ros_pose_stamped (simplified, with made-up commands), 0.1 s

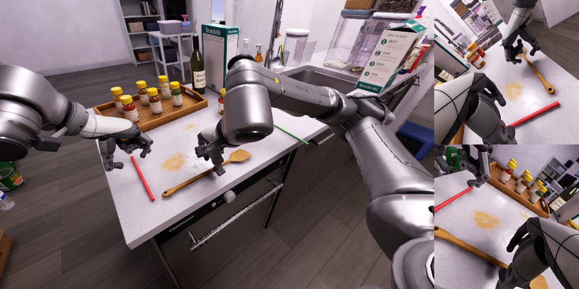R 468 -96 28, 0 0 -100, 97 24 0, 19, tips 16 26 122, 17 75 123, 7 47 80, -11 44 72. L 500 102 61, 0 0 -100, -46 89 -1, 25, tips 15 -22 122, 17 -80 124, 7 -47 80, -11 -43 71. Camera 137 -22 383, 74 -20 -64, -26 -96 0
right_pose: {position: {x: 0.4679, y: -0.0959, z: 0.0277}, orientation: {x: -0.616, y: -0.787, z: 0.002, w: 0.000}}
right_gripper: {position: 0.0188}
right_thumb: {thumb_x: 0.0157, thumb_y: 0.0261, thumb_z: 0.1223}
right_index: {index_x: 0.0174, index_y: 0.0753, index_z: 0.1233}
right_middle: {middle_x: 0.0067, middle_y: 0.0469, middle_z: 0.0802}
right_ring: {ring_x: -0.0107, ring_y: 0.0436, ring_z: 0.0717}
left_pose: {position: {x: 0.5001, y: 0.1020, z: 0.0607}, orientation: {x: -0.234, y: 0.972, z: -0.003, w: 0.002}}
left_gripper: {position: 0.0254}
left_thumb: {thumb_x: 0.0150, thumb_y: -0.0218, thumb_z: 0.1219}
left_index: {index_x: 0.0167, index_y: -0.0798, index_z: 0.1236}
left_middle: {middle_x: 0.0067, middle_y: -0.0470, middle_z: 0.0804}
left_ring: {ring_x: -0.0107, ring_y: -0.0433, ring_z: 0.0715}

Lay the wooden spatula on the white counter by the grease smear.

right_pose: {position: {x: 0.4676, y: -0.0973, z: 0.0144}, orientation: {x: -0.615, y: -0.789, z: -0.001, w: -0.001}}
right_gripper: {position: 0.0191}
right_thumb: {thumb_x: 0.0159, thumb_y: 0.0261, thumb_z: 0.1224}
right_index: {index_x: 0.0173, index_y: 0.0755, index_z: 0.1234}
right_middle: {middle_x: 0.0069, middle_y: 0.0470, middle_z: 0.0806}
right_ring: {ring_x: -0.0107, ring_y: 0.0434, ring_z: 0.0722}
left_pose: {position: {x: 0.5002, y: 0.1018, z: 0.0607}, orientation: {x: -0.234, y: 0.972, z: -0.003, w: 0.002}}
left_gripper: {position: 0.0256}
left_thumb: {thumb_x: 0.0152, thumb_y: -0.0214, thumb_z: 0.1226}
left_index: {index_x: 0.0166, index_y: -0.0801, index_z: 0.1238}
left_middle: {middle_x: 0.0067, middle_y: -0.0470, middle_z: 0.0805}
left_ring: {ring_x: -0.0108, ring_y: -0.0433, ring_z: 0.0716}
